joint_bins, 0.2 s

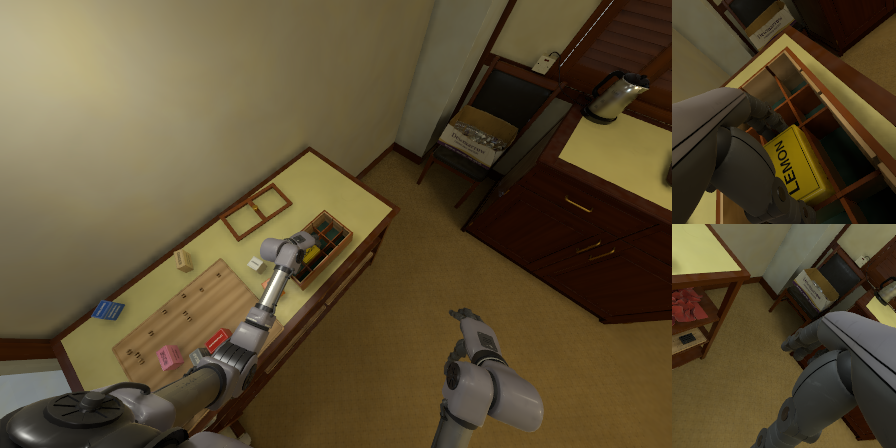R joints -18 0 137 0 -82 0, 350 -270 1103, 0 0 -100, 100 0 0, 96, tips 15 -12 123, 26 105 124, 5 106 125, -16 106 122, -40 102 103. L joints 4 1 85 18 -55 -29, 495 238 921, 1 1 -100, -92 39 -1, 79, tips 15 0 125, 25 -94 125, 5 -94 125, -12 -43 56, -28 -40 51. Torso joints 688. Base. Camera 221 22 1783, 44 16 -88, 34 -94 0

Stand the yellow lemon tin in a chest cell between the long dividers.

128 128 128 128 128 128 255 128 128 128 128 128 128 128 128 128 128 128 128 128 128 128 128 128 127 128 128 128 221 128 130 127 128 127 128 128 126 128 128 128 128 128 128 128 128 128 128 128
